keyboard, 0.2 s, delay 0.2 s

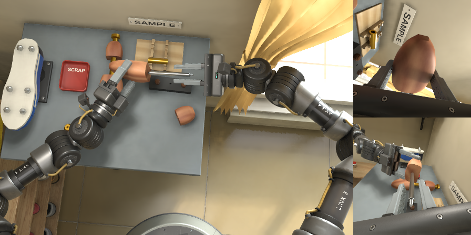R 19 1107 381, -97 21 10, 2 -36 93, 27. L -113 1136 397, 54 3 84, -19 -97 16, 70. Base. Camera 1286, 1 97 23, 100 -1 0

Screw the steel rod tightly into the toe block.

L> x10
